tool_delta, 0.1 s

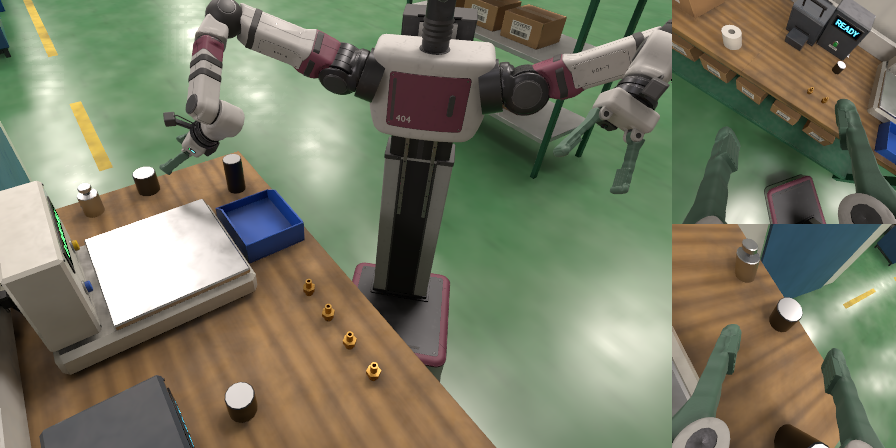R -393 646 972, -74 62 27, 20 -19 96, 86. L 410 433 613, -51 63 -58, -85 -45 27, 100. Camera 1656, 0 67 74, 100 0 0

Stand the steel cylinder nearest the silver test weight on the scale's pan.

R502504551501499511500 L500500500500500500500
